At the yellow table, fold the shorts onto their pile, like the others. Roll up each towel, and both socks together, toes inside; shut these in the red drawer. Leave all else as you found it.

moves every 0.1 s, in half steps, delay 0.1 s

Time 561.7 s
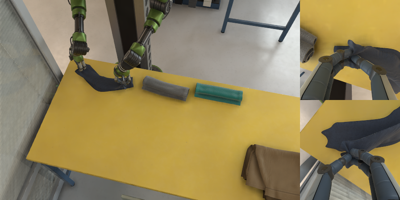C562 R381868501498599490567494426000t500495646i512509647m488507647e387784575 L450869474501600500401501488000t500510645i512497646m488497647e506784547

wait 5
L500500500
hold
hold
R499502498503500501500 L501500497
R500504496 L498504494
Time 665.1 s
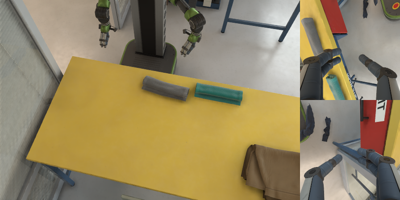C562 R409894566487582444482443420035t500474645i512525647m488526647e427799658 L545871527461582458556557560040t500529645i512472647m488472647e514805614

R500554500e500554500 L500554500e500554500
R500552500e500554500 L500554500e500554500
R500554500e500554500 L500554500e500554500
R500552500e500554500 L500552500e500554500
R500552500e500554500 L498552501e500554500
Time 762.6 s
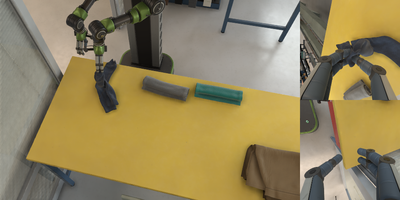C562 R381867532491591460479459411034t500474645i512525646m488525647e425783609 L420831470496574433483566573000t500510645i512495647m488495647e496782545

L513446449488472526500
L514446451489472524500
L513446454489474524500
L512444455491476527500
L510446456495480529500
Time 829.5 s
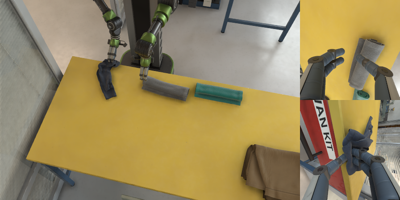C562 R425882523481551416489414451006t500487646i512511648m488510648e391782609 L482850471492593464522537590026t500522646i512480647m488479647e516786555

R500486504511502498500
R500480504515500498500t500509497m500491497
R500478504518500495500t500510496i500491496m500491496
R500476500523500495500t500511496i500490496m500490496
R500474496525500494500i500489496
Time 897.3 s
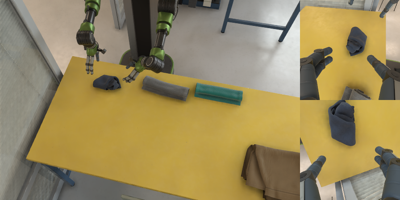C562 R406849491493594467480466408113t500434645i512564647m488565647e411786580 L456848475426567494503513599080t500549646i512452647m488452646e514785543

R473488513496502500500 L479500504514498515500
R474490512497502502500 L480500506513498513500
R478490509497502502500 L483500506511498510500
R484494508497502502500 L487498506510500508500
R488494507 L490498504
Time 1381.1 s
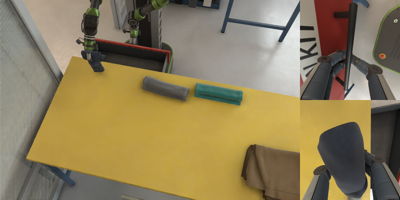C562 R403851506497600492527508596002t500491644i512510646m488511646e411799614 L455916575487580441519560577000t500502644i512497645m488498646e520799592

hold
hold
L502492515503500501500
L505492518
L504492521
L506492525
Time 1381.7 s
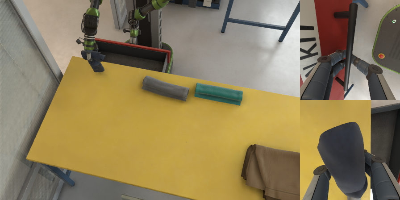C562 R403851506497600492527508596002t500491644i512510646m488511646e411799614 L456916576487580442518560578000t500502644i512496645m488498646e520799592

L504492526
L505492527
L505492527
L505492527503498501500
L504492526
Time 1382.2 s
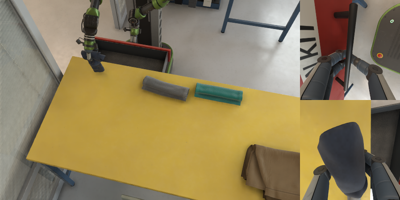C562 R403851506497600492527508596002t500491644i512510646m488511646e411799614 L456916579487580442519560578000t500502644i512496645m488498646e520799591

L504492526
L504492526
L505490527
L504490526502500499500
L504490526
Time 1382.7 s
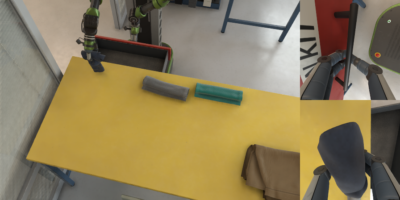C562 R403851506497600492527508596002t500491644i512510646m488511646e411799614 L457916583487581443518559579000t500502644i512497645m488498646e521799591

L504490526503500501500
L505490527
L505490527
L505490527
L505490527502500499500
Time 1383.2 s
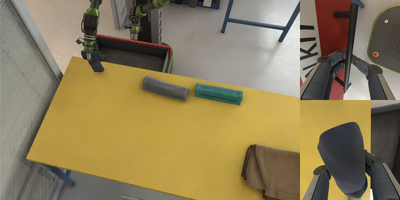C562 R403851506497600492527508596002t500491644i512510646m488511646e411799614 L458916585487582444518558580000t500502644i512497645m488498646e522799591

L505490527
L504490528
L504490528
L505490527503500501500
L505490527
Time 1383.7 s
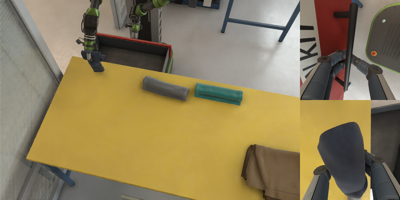C562 R403851506497600492527508596002t500491644i512510646m488511646e411799614 L459916588487582444518557580000t500502644i512497645m488498646e521799591

L504490526
L504490526
L504490526
L504490528
L504490528503500501500
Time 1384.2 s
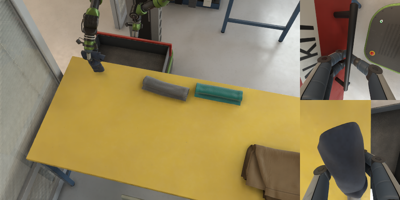C562 R403851506497600492527508596002t500491644i512510646m488511646e411799614 L459916591487583445519556580000t500502644i512497645m488498646e522799591

L504490528
L503490524
hold
L501490516
hold
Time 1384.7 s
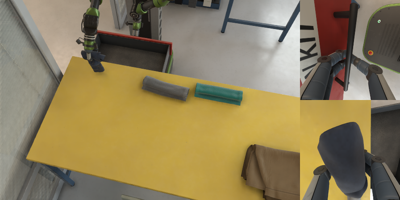C562 R403851506497600492527508596002t500491644i512510646m488511646e411799614 L460916594487583446519556581000t500502644i512497645m488498646e522799591

hold
Lt500488493i500509496m500511495
L500490514t500499500i500501500m500501500
Lt500501500i500499500m500499500
L501490513t500502499i500498499m500499499
L500490512t500503499i500499498m500499498
Lt500507500i500496499m500495498
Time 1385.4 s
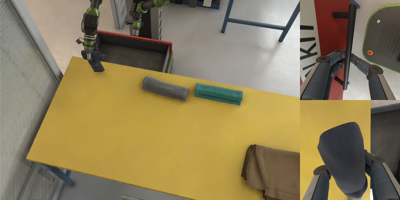C562 R403851506497600492527508596002t500491644i512510646m488511646e411799614 L460916595487583446518555581000t500505644i512490647m488491648e522799590

L501492509t500515501i500490499m500490498
L501494509t500515501i500489499m500490498
Lt500509501i500490499m500492498
Lt500502501i500496500m500495499
Lt500499500i500502500m500500501
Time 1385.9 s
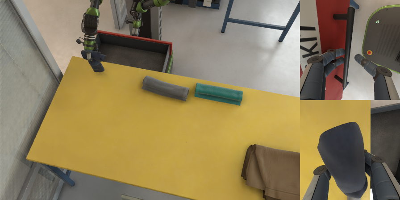C562 R403851506497600492527508596002t500491644i512510646m488511646e411799613 L460915596487583446518555581024t500520645i512478646m488480646e522799590

Lt500499500i500504501m500502501
Li500504501m500503501
hold
L501498502
Lm500501500
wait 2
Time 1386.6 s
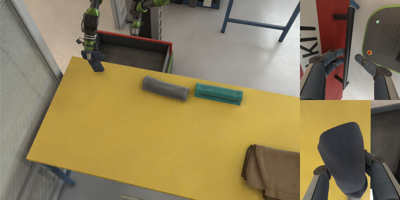C562 R403851506497600492527508596002t500491644i512510646m488511646e411799613 L460914596487583446518555581022t500520645i512481647m488481647e523799590

L502498503
R500498504 L502496506
R500498504499500498500 L502494506
L502492506
R500498504 L504490507501500497500i500501499
R502498506 L505490508i500502499m500502499
R503498508 L505488508
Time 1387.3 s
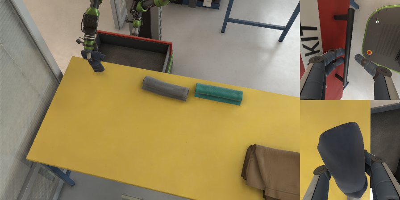C562 R403851506498600492527508596002t500491644i512510646m488511646e411799614 L460913597487583446518555581022t500520645i512480647m488480647e523799590

R503498508 L504486507
R504498510 L503482505m500502499
R504498510 L505480504502500499500m500501500
R503498512 L506476501
R504498514 L509470499i500499500
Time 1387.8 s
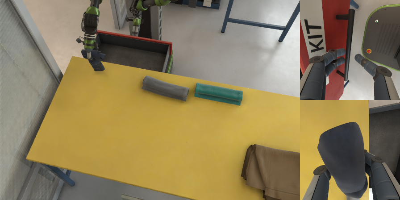C562 R403851508498600492527508596002t500491644i512510646m488511646e411799615 L461910598488584447519555582021t500520645i512482646m488482646e526799589

R505498518 L511464498
R506498520502500499500 L511460498501500502500
R505498523 L512458497503500501500
R505498523502500499500 L512454497m500499500
R506498525502500499500 L515454498
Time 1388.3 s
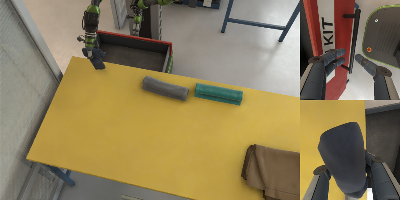C562 R404851511498600492527508596002t500491644i512510646m488511646e411799619 L463902597488585448519553583021t500520645i512481646m488482646e534798586

R507500526504500500500 L517452497503500501500
R507500526 L515452498
R507498526 L514454496503500501500
R506498529502500499500 L513456494504502502500
R508500531 L510454489505502504500
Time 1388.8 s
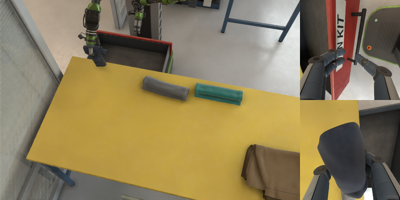C562 R405851516499600494527506596002t500491644i512510646m488511646e411799622 L466893597488586450519552584021t500520645i512481646m488481646e541796583

R509500532502500499500 L509452480508504505500
R508500535 L505450473510506505500
R509500532 L505460473510504505500
L503474482
R502500511
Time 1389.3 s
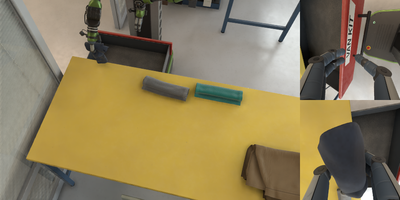C562 R407851523499600495527505596002t500491644i512510646m488511646e410798629 L468883592483588456520546586021t500520645i512481646m488481646e552793585

hold
hold
hold
hold
hold
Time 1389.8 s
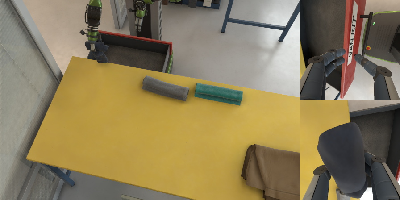C562 R407851523499600495527505596002t500491644i512510646m488511646e410798629 L468882591483589457520546587021t500520645i512481646m488481646e552793585

R504500514 L500488486507504503500t500508500i500493500m500492500
R506500525502500499500 L500476469511506507500t500516500i500484500m500484500
R510502534 L500470455515506509500t500523500i500477500m500477500
R509502537 L501474452516506511500t500526500i500473500m500474500
R509504537 L501482452517506513500t500527500i500472500m500472500
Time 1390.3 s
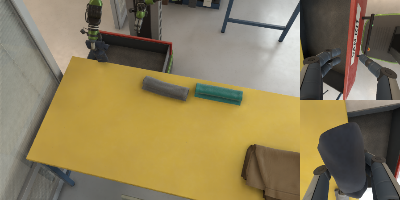C562 R408852527500600496527504596002t500491644i512509646m488511646e410798633 L468879586478590463520541589057t500538646i512464647m488464647e557791594

R508506535503500501500 L501492452519506514500t500522500i500477500m500477500
R507510533 L499498449520506516500
R509512532503500498500 L499500446520508520500i500494499m500494499
R507516533503500498500 L497502443519508523500
R508518531 L499502442519508526500
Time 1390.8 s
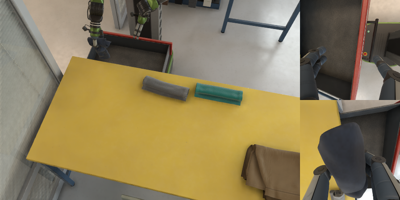C562 R409853534500600497527503596002t500491644i512509646m488511646e409797638 L468878577468592476521531593109t500563646i512437647m488438647e554790609

R506522529503500501500 L498502444519508526500
R506524525503500501500 L499502446517508527500
R506524520 L497502450516508525500
R505524518502500499500 L496504453514508522500
R504524514 L495506458513506520500
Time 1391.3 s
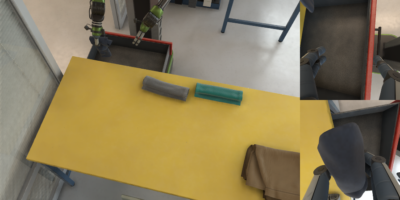C562 R411858540500600499527501596002t500491644i512509646m488511646e408796643 L467878565448585492521522595110t500564646i512437646m488437646e535794618

R503526512 L494506461511506521500
R502526511 L495510465511506521500
R502528511 L493512467510506520500
R503530508 L494514468510504520500
R503534508 L494516468509504518500
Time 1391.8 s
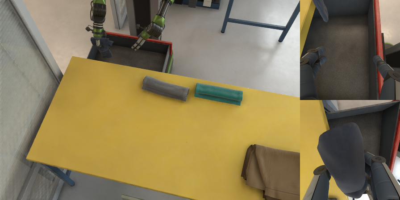C562 R411863542500600500527500596002t500491644i512509646m488511646e408795644 L466880558437577501523518596110t500564646i512437646m488437646e527796613

R503534508 L496518472509502518500
R503534508 L496518474508502516500
R502532506 L496518479508502516500
R500530504 L497518481505502516500
R502528503 L497518483504502514500
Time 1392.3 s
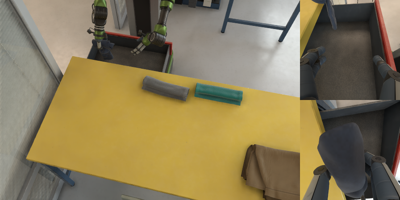C562 R412871543500600500527500596002t500491644i512509646m488511646e408795644 L464883552427568507522515596110t500564646i512437646m488437646e521799603

R502526503 L498516485503502512500
R502524503 L498514489505502511500
R501522502 L499514491504500510500
R501520502 L500512493503500508500
R501518502 L498510494502500506500
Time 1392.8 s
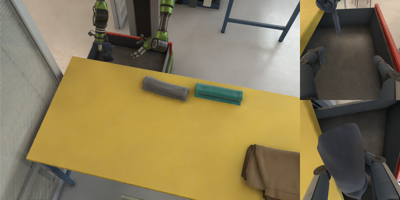C562 R412876543500600500528500596002t500491644i512509646m488511646e408796643 L464887549421560510522514597110t500564646i512437646m488437646e519799594

R499514503 L500508496500500504500
R499512503 L501506497500500504500
L502504499
L500502500
hold
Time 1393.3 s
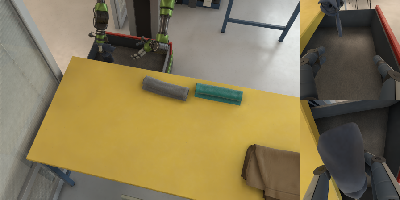C562 R412880544500600500527500596002t500491644i512509646m488511646e408796642 L463888548419557510522514597110t500564646i512437646m488437646e518799590

hold
hold
hold
R501502502
R501504502
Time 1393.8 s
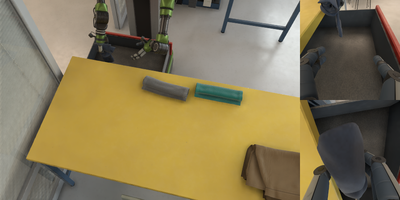C562 R412880544500600500527500596002t500491644i512509646m488511646e408796642 L463888548419557510522514597110t500564646i512437646m488437646e518799590

R500508500
R500510500
R500512500
R500514500
R500518500
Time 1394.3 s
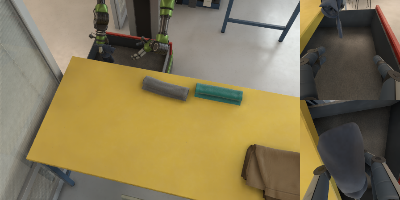C562 R412882543500600500528500596002t500491644i512509646m488511646e408796641 L463888548419557510522514597110t500564646i512437646m488437646e518799590

R500520500
R500522500
R501524502
R501526502
R501526502
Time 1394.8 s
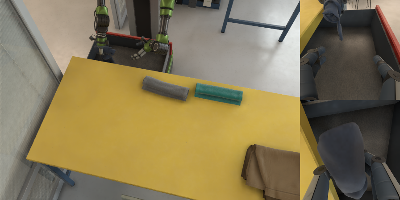C562 R412887543500600500528500596002t500491644i512509646m488511646e408797639 L463888548419557510522514597110t500564646i512437646m488437646e518799590

R501524502
R499524503
R500524504
R502526506
R503526508
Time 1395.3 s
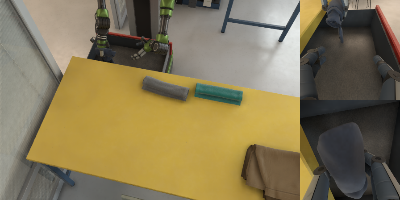C562 R412892543500600500528500596002t500491644i512509646m488511646e408797637 L463888548419557510522514597110t500564646i512437646m488437646e518799590

R503526512
R503524512
R504522514
R504518514502500499500
R503518517503502498500
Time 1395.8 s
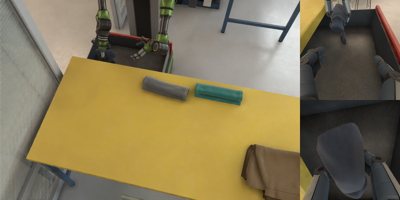C562 R412897545500600500527500596002t500491644i512509646m488511646e408797636 L463888548419557510522514597110t500564646i512437646m488437646e518799590

R505516518506502498500
R505516523508502497500
R507516522511502498500
R507514522511502495500
R506516520512502497500
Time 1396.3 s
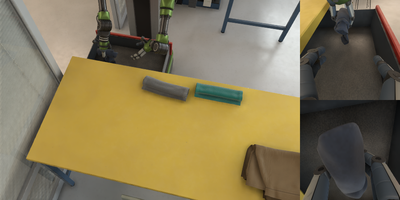C562 R413901549502600505529494596002t500491644i512509646m488511646e408797636 L463888548419557510522514597110t500564646i512437646m488437646e518799590

R504516521511502495500
R505516518510500496500
R505516518510500496500
R505518518512500497500
R505516518512500497500
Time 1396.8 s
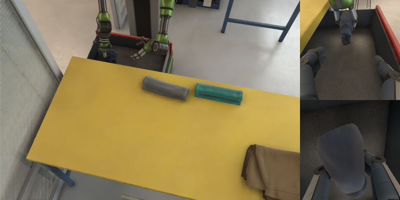C562 R414905554505599514529485595002t500491644i512509646m488511646e409798633 L463888548419557510522514597110t500564646i512437646m488437646e518799590

R503514517510500496500
R504512514510500496500
R503512512508500497500
R502510511508500497500
R502508511506500498500
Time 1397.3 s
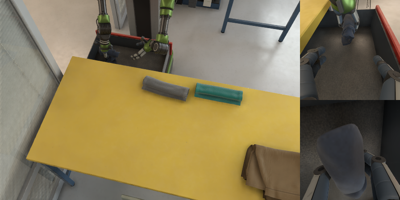C562 R415908556507598520529479593002t500491644i512509646m488511646e409798631 L463888548419557510522514597110t500564646i512437646m488437646e518799590

R502504506
R500502504
hold
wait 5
R501500502502500499500
hold
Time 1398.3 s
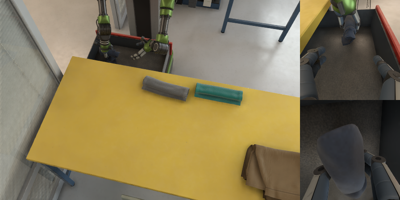C562 R415909558507597523529476593002t500491644i512509646m488511646e409798630 L463888548419557510522514597110t500564646i512437646m488437646e518799590

R501502502503500498500
R500504504504500500500
R502506506506500498500
R502508506508498497500
R503510508510498496500
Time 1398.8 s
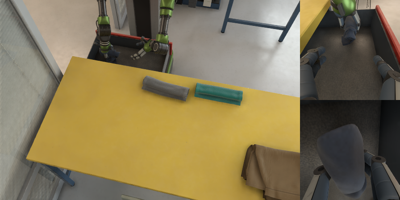C562 R415909558508596526528473592002t500491644i512509646m488511646e410798629 L463888548419557510522514597110t500564646i512437646m488437646e518799590

R501512509511500495500
R501512509512500497500
R502512506511500498500
R502512506511500498500
R502512506510500496500
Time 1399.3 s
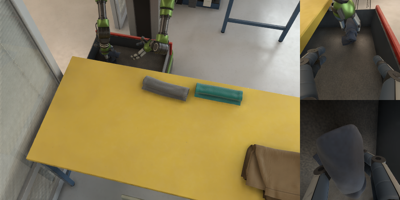C562 R415912560510594533527465590002t500491644i512509646m488511646e410799624 L463888548419557510522514597110t500564646i512437646m488437646e518799590

R502510506511500495500
R500512507511500495500
R502512506511500495500
R500512504511500498500
R502512506511500498500
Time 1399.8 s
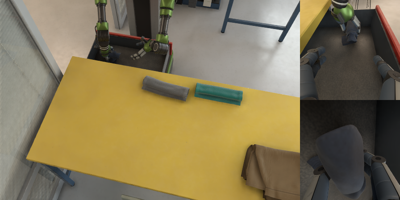C562 R416915561513590541526457587002t500491644i512509646m488511646e411799618 L463888548419557510522514597110t500564646i512437646m488437646e518799590

R500512504511502498500
R500514504511502495500
R501514502511502495500
R501514502510502496500
R501512502508500497500
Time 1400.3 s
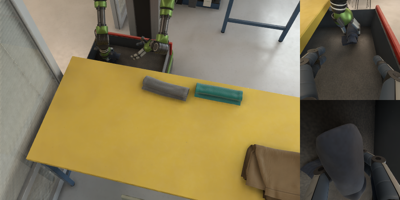C562 R416918562515586548526450582001t500491644i512509646m488511646e411799611 L463888548419557510522514597110t500564646i512437646m488437646e518799590

R499510503508500497500
hold
R501498502500500500500t500501500
hold
R500498504498500501500
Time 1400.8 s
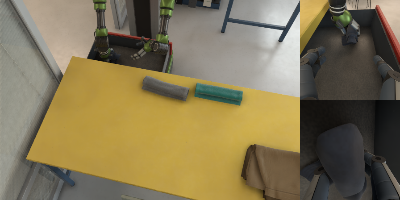C562 R416919562516584551525447581000t500493644i512510646m488511646e411799605 L463888548419557510522514597110t500564646i512437646m488437646e518799590

hold
Ri500498499
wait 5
R501498502492500503500t500500501i500499499m500499499
R500496500483500506500t500489502i500510501m500509501
R498494501475500509500t500470503i500527502m500526502
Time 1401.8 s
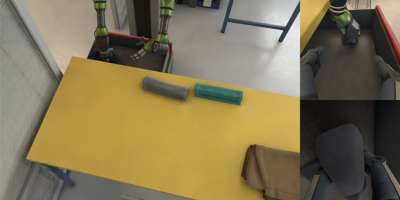C562 R416919562516586549526449582001t500492644i512510646m488511646e411799610 L463888548419557510522514597110t500564646i512437646m488437646e518799590

R497492499470500509500t500461501i500536501m500535500
R498494497470500509500t500460500i500530499m500529499
R498498497472500508500t500461499i500518499
R497502495478500507500t500465498
R495504496484500505500t500470497
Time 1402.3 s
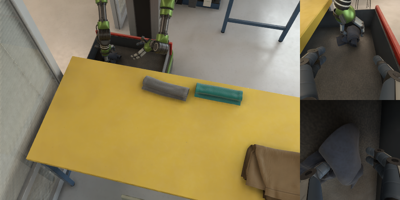C562 R416916561510594532528467590066t500462644i512546647m488546647e410799621 L463888548419557510522514597110t500564646i512437646m488437646e518799590

R497506495490500504500t500478497m500501500
R497504495
R498502494t500495500
R497500492t500501501
R496500490t500505502
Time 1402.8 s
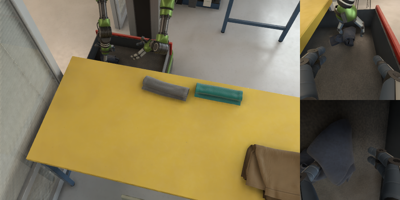C562 R415916559508597523529476593097t500434642i512548647m488548646e410799625 L463888548419557510522514597110t500564646i512437646m488437646e518799590

R496500490t500508502
R495500489504500500500t500509502
R495498489t500510502
R495498489t500509502
R497498488t500508501
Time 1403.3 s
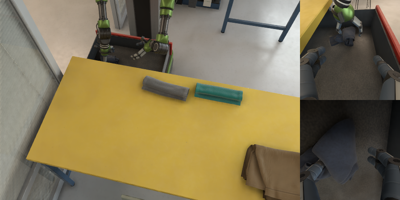C562 R414916556508597524529475592087t500444645i512548647m488548646e410799623 L463888548419557510522514597110t500564646i512437646m488437646e518799590

R497498488t500506501
R496496486502500499500t500505500
R496494486
R495494484502500499500t500501500
R496494486t500498500
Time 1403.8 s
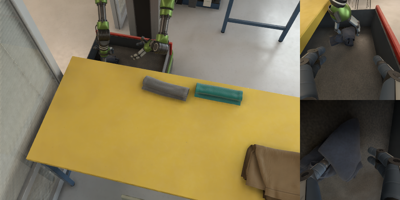C562 R413915553508596526529473592078t500453646i512548647m488548646e410799619 L463888548419557510522514597110t500564646i512437646m488437646e518799590

R495494484
R495494484t500498500
R495494484
R497494483
R496494486
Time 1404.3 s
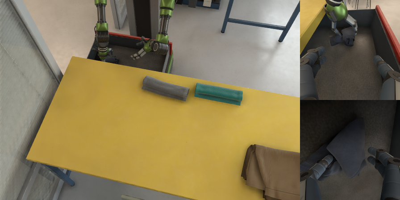C562 R412914550508596526529473592080t500451646i512548647m488548646e411799617 L463888548419557510522514597110t500564646i512437646m488437646e518799590

R496494490
hold
hold
hold
R500496500497500502500t500503500i500497500m500495501
